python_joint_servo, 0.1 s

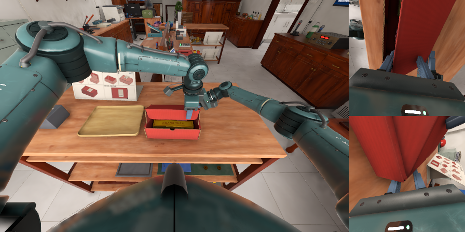R joints 71 26 -82 48 138 -66 0, 597 -77 54, -1 85 -53, -1 53 85, 31. L joints 106 1 -108 80 99 -73 -14, 485 -61 132, 18 0 -98, 98 -3 18, 56. Torso joints 370. Base. Head 0 46. Camera 109 0 480, 70 0 -71, 0 -100 0
right.servo_j([1.235, 0.449, -1.440, 0.835, 2.403, -1.145, 0.005])
right.gripper.move(0.031)
left.servo_j([1.846, 0.020, -1.888, 1.404, 1.720, -1.275, -0.250])
left.gripper.move(0.056)
torso.move(0.370)
base.move(0.000, 0.000, 0.000)
head.move(0.000, 0.795)

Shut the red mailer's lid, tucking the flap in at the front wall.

right.servo_j([1.236, 0.448, -1.440, 0.832, 2.403, -1.147, 0.005])
left.servo_j([1.876, 0.024, -1.950, 1.523, 1.604, -1.182, -0.106])
left.gripper.move(0.055)
head.move(0.000, 0.794)
